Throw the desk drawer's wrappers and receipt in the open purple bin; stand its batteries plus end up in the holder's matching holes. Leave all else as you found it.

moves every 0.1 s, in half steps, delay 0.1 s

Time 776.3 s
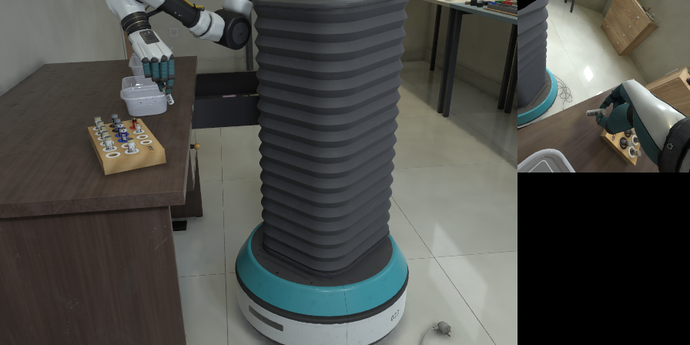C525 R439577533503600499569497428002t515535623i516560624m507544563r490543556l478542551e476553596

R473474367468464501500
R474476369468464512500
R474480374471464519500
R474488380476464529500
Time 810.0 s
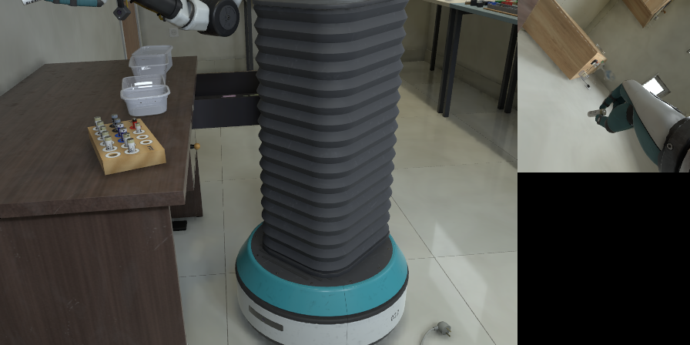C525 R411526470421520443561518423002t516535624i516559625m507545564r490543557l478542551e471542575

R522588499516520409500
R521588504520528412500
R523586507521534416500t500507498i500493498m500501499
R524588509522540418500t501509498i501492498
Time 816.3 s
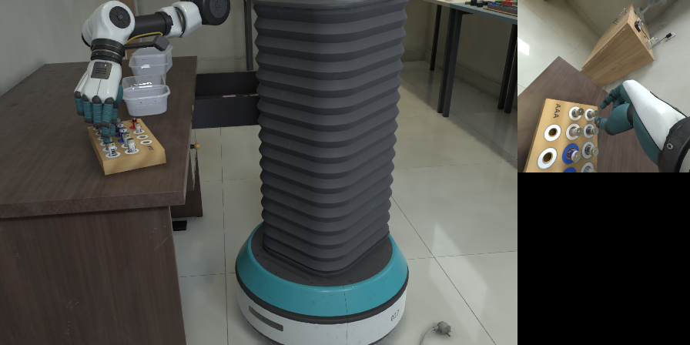C525 R423582477487599500500500400010t516530624i515565626m506544568r490541562l478540556e467535569

Rm500501504r500499503
Rm500500502r500500502l500500502
Rm500500502r500500502
Rm500500502
R502482499t500489500i500510500m500500502l500499501
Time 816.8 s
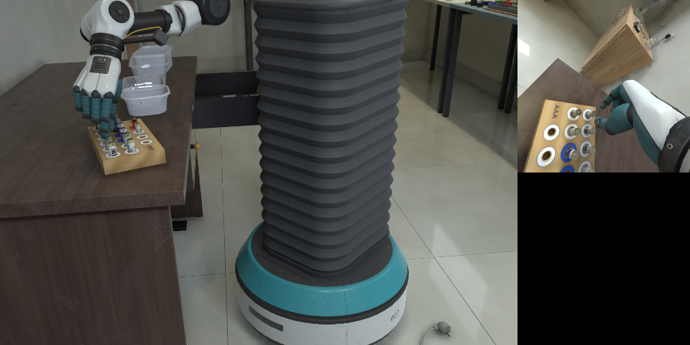C525 R423582477487599500500500400010t515529625i515565626m506544572r490540566l478540558e467535569

R502458499t500483500i500516500m500500502
R510446517491496495500l501499501
R528458553479488483500i500507499m500499501
R546482593467480475500
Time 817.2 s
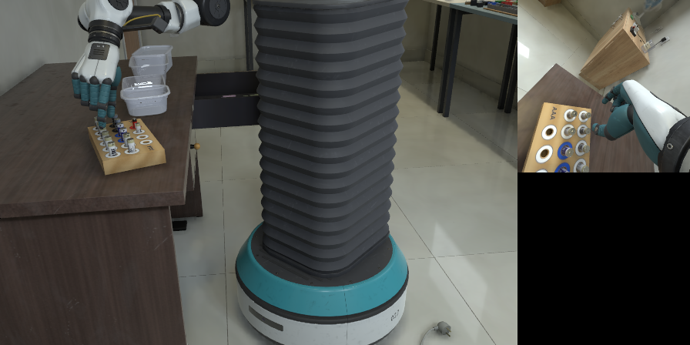C525 R425574480491599494503494400033t515514625i515580626m506544574r490540566l479539559e467538573

R559496616458474475500
R565506629454474481500
R567510630456478485500
R567512630460484485500
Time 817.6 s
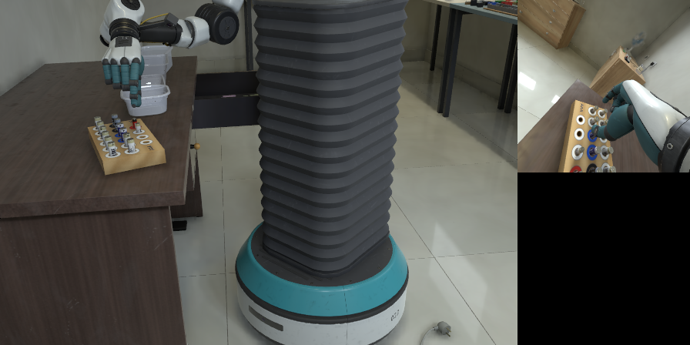C525 R437574503507594466516465408034t515513625i515580625m506543574r490540566l479539559e473553601

R567510630463488486500
R566512633467492484500
R566514633470498478500
R562518632475504469500
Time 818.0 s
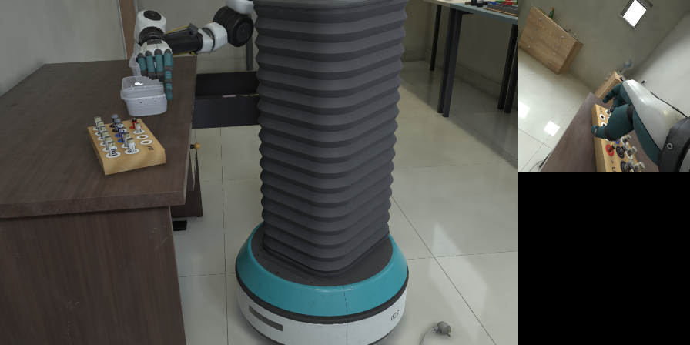C525 R452577530520581445515442420034t515513625i515580625m506543574r490540566l479539559e483556631

R556522630478510457500
R550528631483516446500
R544534632486522439500
R537536630487526436500
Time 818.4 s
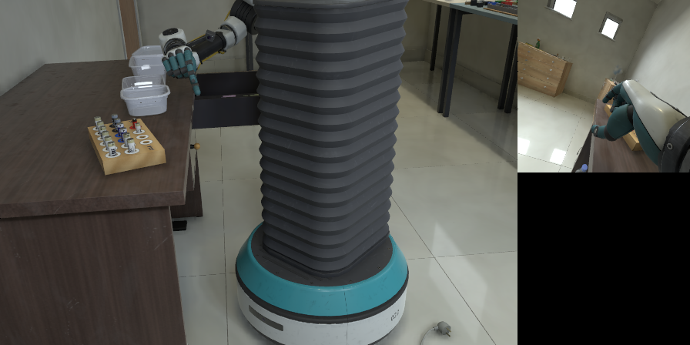C525 R462581555539563433484433428034t515513625i515580625m506543574r490540566l479539559e495550655

R529538634488530433500
R524540636490534434500
R520540638492538438500
R517542641495542441500
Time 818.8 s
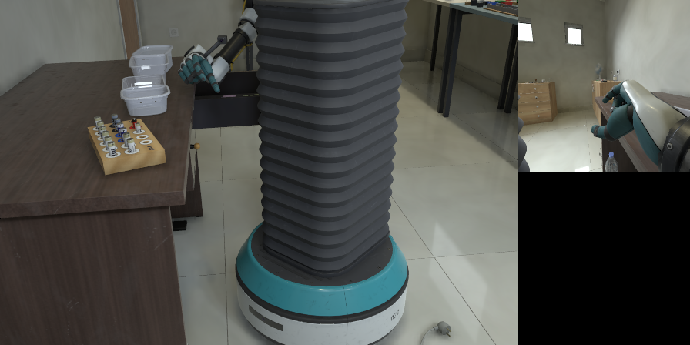C525 R466587578544542421447441439034t515513625i515580625m506543574r490540566l479539559e508541669

R515542640498544446500
R511544642499546450500
R507544642503548453500
R502544642505550458500
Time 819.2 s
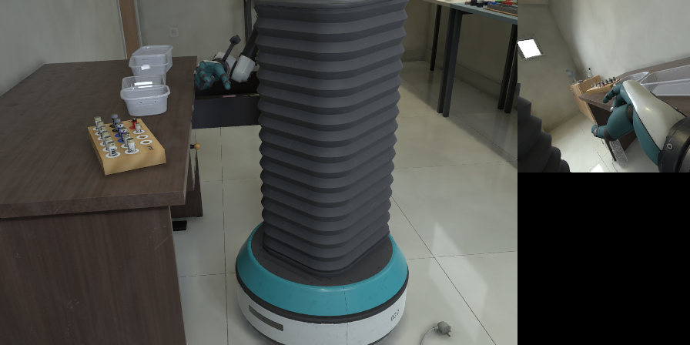C525 R467595607528527408413468464034t515513625i515580625m506543574r490540566l479539559e517532677

R500546641509552461500
R497548640513552466500
R492548639516552467500
R489550637520552471500
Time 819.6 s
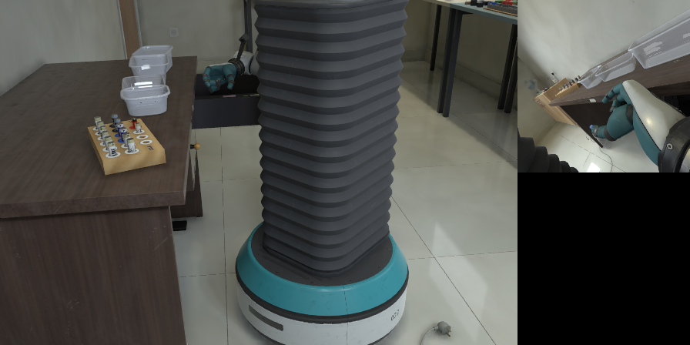C525 R465604634503531405401491494034t515513625i515580625m506543574r490540566l479539559e523525682

R484554635523552474500
R480558632526550475500
R474560628528546479500
R468562624531544482500
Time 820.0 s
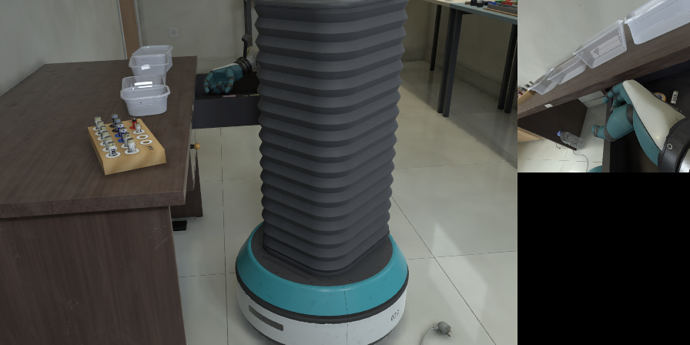C525 R460616660480547414403504525034t515513625i515580625m506543574r490540566l479539559e523522683

R460562621536542482500
R454558617538536483500
R449552611540530486500
R448544598539524489500
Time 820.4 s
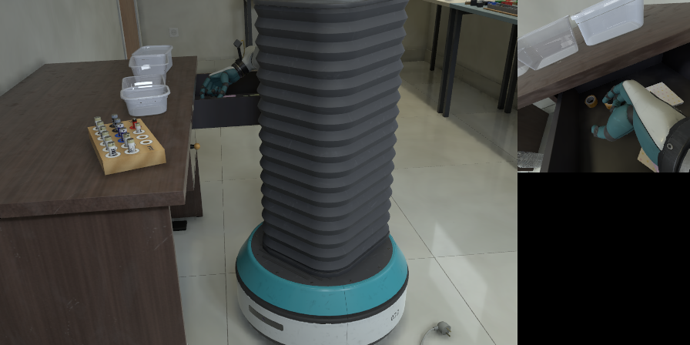C525 R452627680469565431411505545034t515513625i515580625m506543574r490540566l479539559e517524683

R451536581536518488500
R460526562530512489500
R470516544525508491500
R482508528515504495500
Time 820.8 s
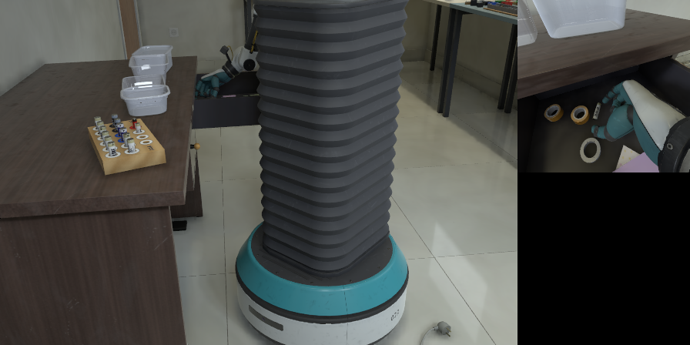C525 R443634694468580450416500554034t515513625i515580625m506543574r490540566l479539559e509526683

hold
R499496503504500498500
hold
hold
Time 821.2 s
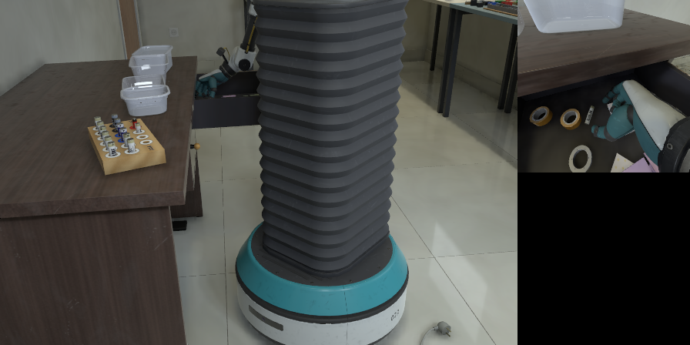C525 R442635696469582451416500554034t515513625i515580625m506543574r490540566l479539559e508526683

R500496496
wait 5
R499494494
hold
hold
R500494496
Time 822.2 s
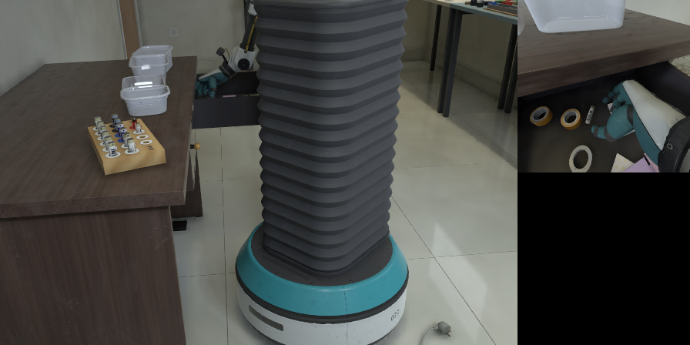C525 R442635695469582451416500554034t515513625i515580625m506543574r490540566l479539559e508526683

hold
hold
R494500481
R487504466
R484510464
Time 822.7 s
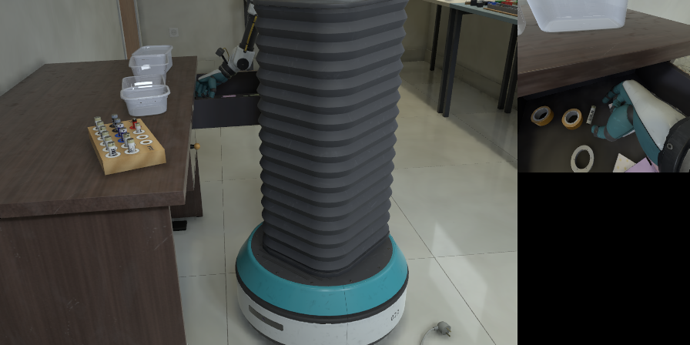C525 R440636692469582451416500554034t515513625i515580625m506543574r490540566l479539559e507526683

R489510474502498499500
R494510483
R497506488
R499502494
